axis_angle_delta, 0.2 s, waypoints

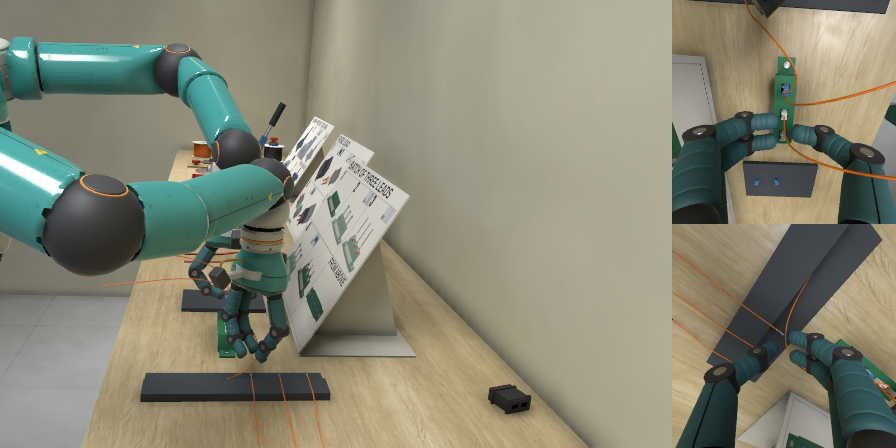R 509 -143 48, 0 0 -100, -65 76 0, 10, tips 0 -14 146, 12 13 147, -12 13 146. L 476 -4 70, 0 0 -100, -100 0 0, 12, tips 0 15 129, 12 -14 131, -12 -14 130. Base. Camera 421 -1020 435, 21 95 -22, 98 -19 9

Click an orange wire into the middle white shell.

right position: 0.0 -0.1 -1.4; rotation: -0.22 -0.98 0.02 0.6; thumb: 0.0 0.0 0.0; index: 0.0 0.0 -0.1; middle: 0.0 0.0 0.0
left position: 0.0 0.0 0.0; gripper: 0.2; thumb: 0.0 -0.5 0.0; index: 0.0 0.6 -0.1; middle: 0.0 0.5 0.0
base: 0.0 0.0 0.0
